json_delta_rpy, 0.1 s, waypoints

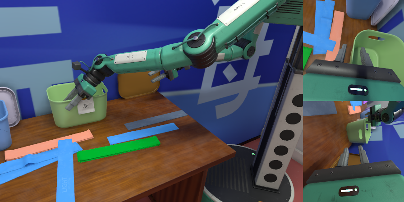R 549 171 148, 70 61 -37, 28 24 93, 29. L 811 473 116, 57 45 -69, 65 -76 5, 40. Camera 313 1194 593, 20 -86 -48, -97 -25 5

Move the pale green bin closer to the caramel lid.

{"right": {"position": {"x": 0.5, "y": 0.1, "z": -0.5}, "rotation": {"roll": 0.4, "pitch": 0.1, "yaw": -0.1}}, "left": {"position": {"x": -0.3, "y": 0.2, "z": 0.3}, "rotation": {"roll": -0.2, "pitch": -0.5, "yaw": 0.0}, "grip": 0.00}}
